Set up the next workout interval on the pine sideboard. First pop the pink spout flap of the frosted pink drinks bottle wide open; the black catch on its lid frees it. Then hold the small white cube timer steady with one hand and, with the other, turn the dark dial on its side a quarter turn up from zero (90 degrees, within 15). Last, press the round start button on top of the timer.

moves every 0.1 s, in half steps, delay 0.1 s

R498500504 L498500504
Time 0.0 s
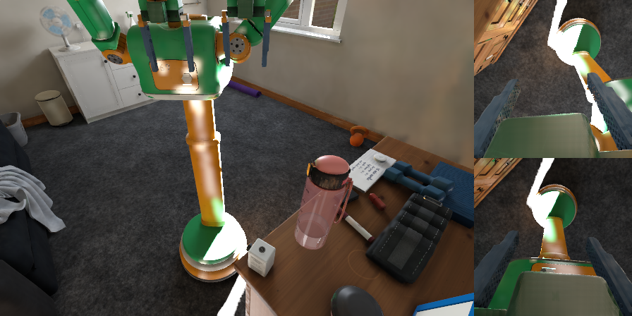C539 R461548399501600500400501509080e412500409 L505549405500600500400500507080e536505442

L499500502
L501498498498496504500
L506496494494490506500
L511496488493484510500
L516496483492478516500e518522512
L523496478490474519500e523530517
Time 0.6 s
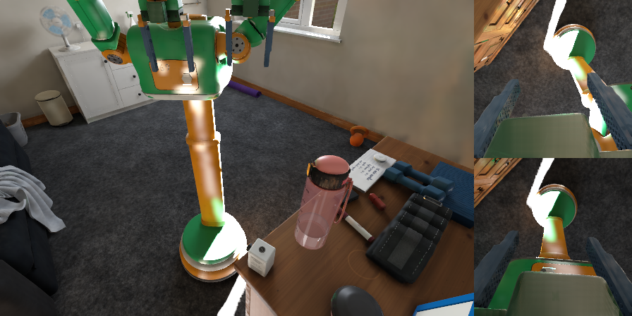C539 R461548399501600500400501509080e412500409 L507548403495600497400495501080e539507443

L529498475488470523500e528538515
L534502470490466527500e531546510
L537508465493462530500
R497500501 L539516462495460531500
L537524461499462531500e532562492
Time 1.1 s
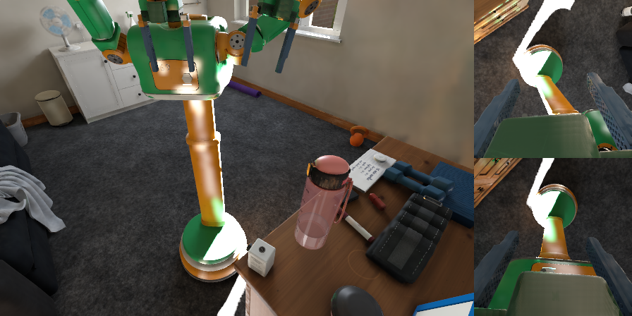C539 R461548399501600500400501509080e412501409 L516549395474595484408470474080e546518445

L532534456504464531500e529564479
L526542451508468527500e525564466
L516550448513472523500e519560456
L505556444517476518500e514554448
L494560443518480512500e509542441
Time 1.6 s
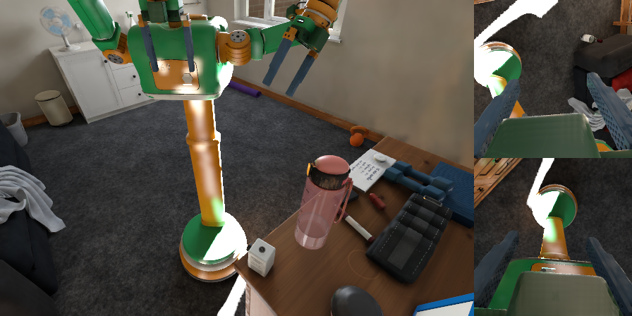C539 R461548399501600500400501509080e411501409 L524559383453586478432450446080e554535438

L490560442521482502500e501530435
L487556443522484493500e492522430
Re503500499 L488550446520486483500e487508430
L492544451518486475500e482492436
Re504498497 L503534452513486466500e478478439
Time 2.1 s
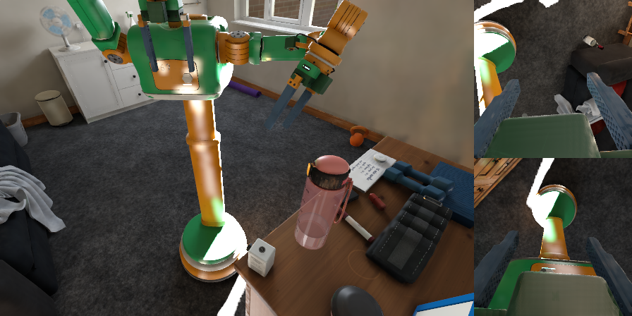C539 R461548399501600500400501509080e411500409 L522575367454588489443461428080e553543420

L515524456509484462500e475470448
L527510458504482459500e475466457
L537498461500482457500e473458465
L545488467497482455500e476460473
L549478472493480458500e476458481
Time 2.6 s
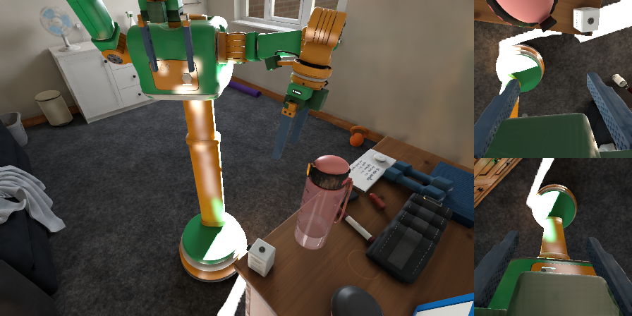C539 R461548399501600500400501509080e412500409 L527580355487599494445488417080e546535407

L549472476491480461500e478460486
L548468482491482466500e481466490
L542468486493486471500e483472493
L532472490493488478500e487478495
L521480495495492484500e490486497
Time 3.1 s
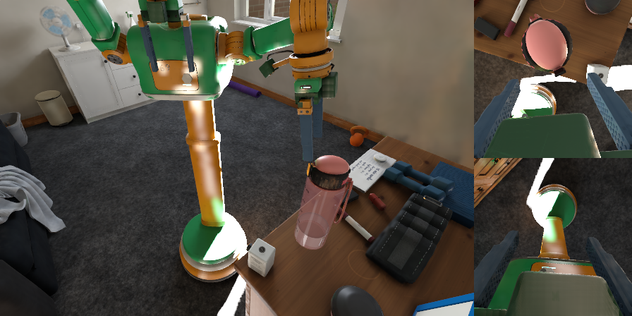C539 R461548399500600500400500509080e412500409 L540573349521597489457499410080e541525404

L512490499496496491500
hold
L498498504
hold
hold
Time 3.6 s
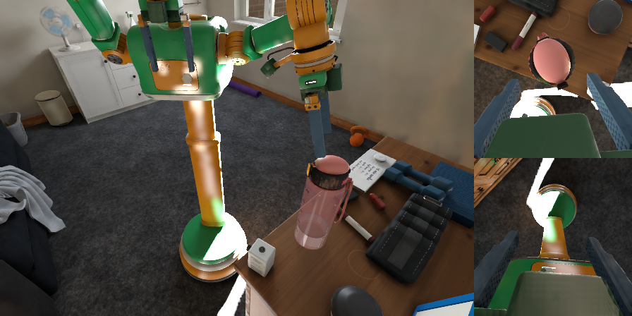C539 R461548399501600500400500509080e412500409 L543570348528595488460500408080e540523404

hold
hold
L495498504
L494498506
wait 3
R504506497498500495460
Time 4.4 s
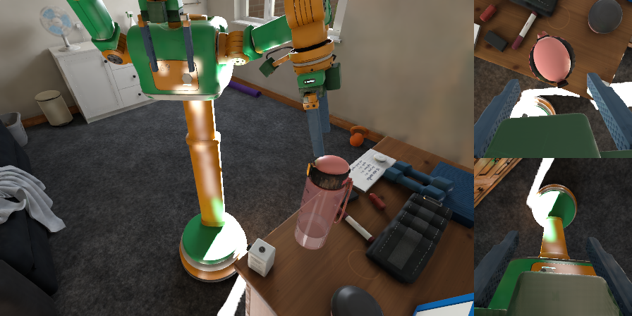C539 R461548399501600500400501509080e412500409 L543570348528595487460500408080e540523404

R513512489498502487460
R522520475496502478460
R531528467494504469460
R536532462492504464468
R539532460491504461500
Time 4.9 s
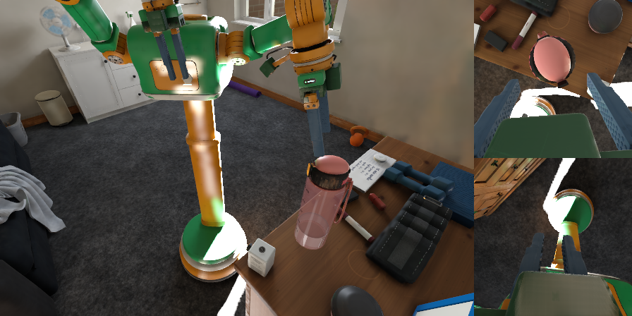C539 R466552394515599498402515510010e407503406 L543570348528595487460500408080e540523404

R542532459492504460500
R542532459492504460500
R542532459492506460500e472530481
R540530458491506461500
R540528458491504461500
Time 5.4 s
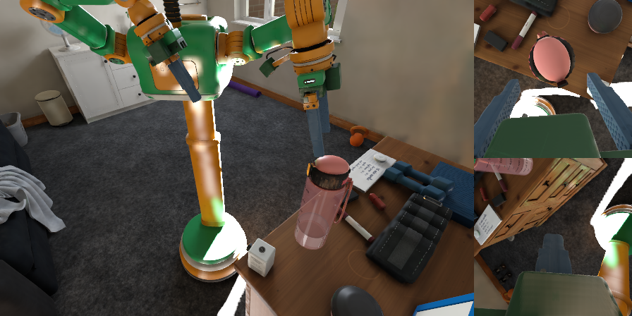C539 R477561382548587490413549512000e399511400 L543570348528595487460500408080e540523404

R540528458492504460500
R539528460492506460500
R538528459492506460500
R538526459491504461500
R539526462493504462500
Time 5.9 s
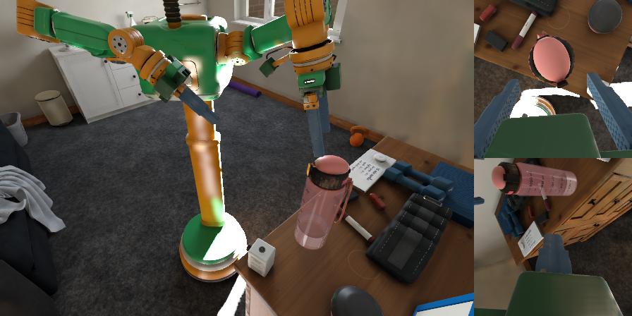C539 R489569370574565483436576511000e395521394 L543570348528595487460500408080e540523404

R537526468494504465500e505578473
R536524471493504467500e498610474
R537524472493506467500e505628482 Le497498496
R544528476493506467500e520634497
R543528482494506469500e528618508
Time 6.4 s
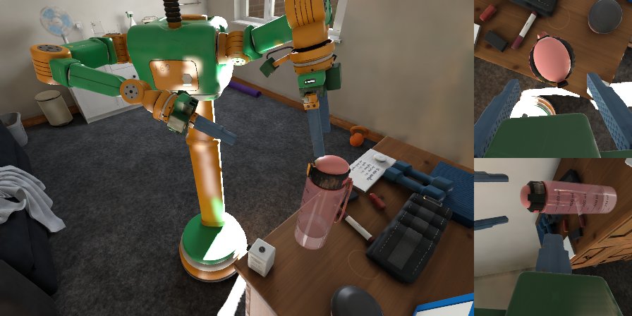C539 R499576361590538478463593508000e397543388 L543570348528595487460500408080e540523404

R532522490494506477500
R518512496496504486500
R504504500498502495500
hold
L496500503
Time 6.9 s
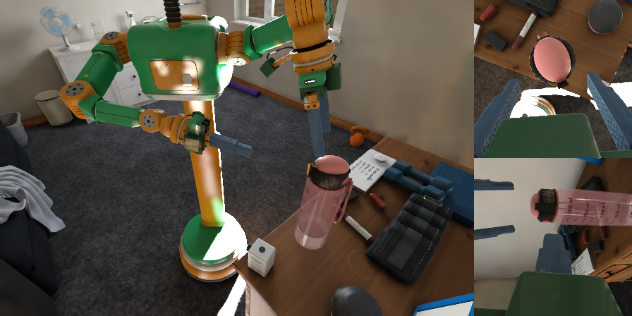C539 R507581357594521474480598506000e402562390 L543570348528595487460500408080e540523404

hold
hold
hold
R497498505
R496498507
hold
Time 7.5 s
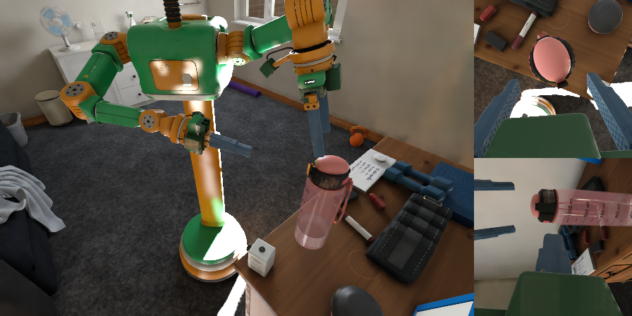C539 R507581357594521474480598506000e402563390 L543570348528595488460500408080e540523404

hold
hold
L502506501
L507516499
L511530497501502498500
L516542495
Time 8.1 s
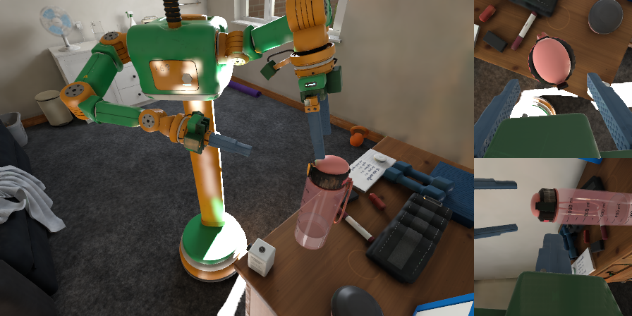C539 R507581358594521474480598506000e402563390 L544572348528595488460500408080e541524404

L517550493
L517552493
L514548496
L510540498
L504526500
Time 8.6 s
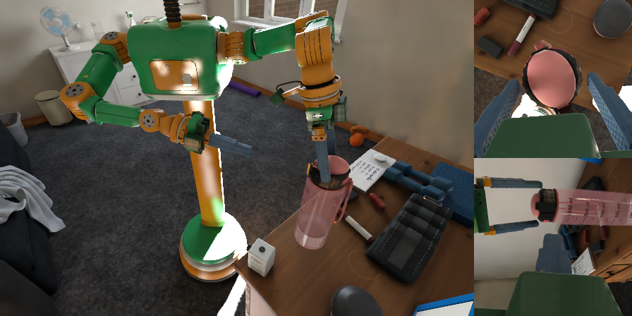C539 R507581358594521474480598506000e402563390 L548585346529595488459501409080e542529403

L502514501
L499506502
hold
hold
L498498504500500500484
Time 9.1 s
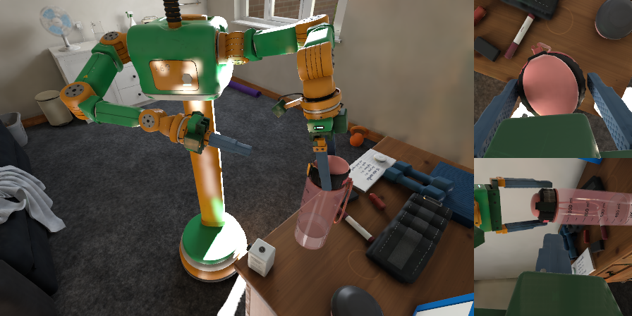C539 R507581358594521474480598506000e401563390 L550589345529595488459501409080e543531403

hold
hold
hold
hold
hold
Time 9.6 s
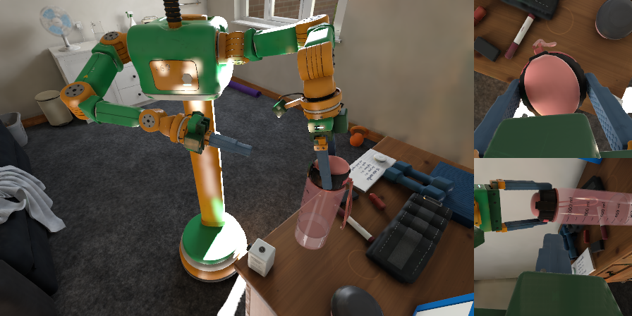C539 R507581358594521474480598506000e402563390 L550589345529595488459501409073e543531403

hold
L496494503
L496486503
L491478504500502500500
L482474509498504499500
